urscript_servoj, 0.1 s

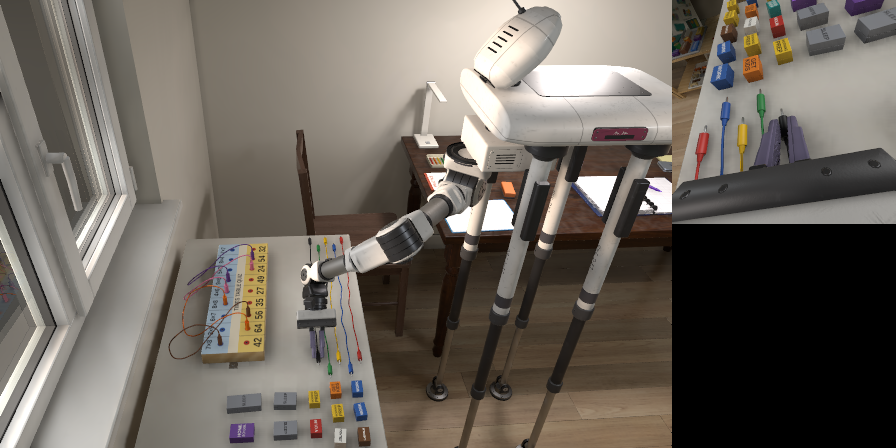R joints -52 95 133 102 -56 -91 29, 675 267 776, -1 78 -62, 100 0 -1, 11. Torso joints 674. Base. Camera 735 1275 1907, -8 -82 -56, -100 8 2
servoj([-0.9111, 1.6599, 2.3192, 1.7844, -0.9718, -1.5894, 0.4983])
rq_move(230)
set_torso([0.674])
set_base([0.000, 0.000, 0.0000])

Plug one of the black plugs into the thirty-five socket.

servoj([-0.9163, 1.6727, 2.3058, 1.7933, -0.9849, -1.5945, 0.5041])
rq_move(255)
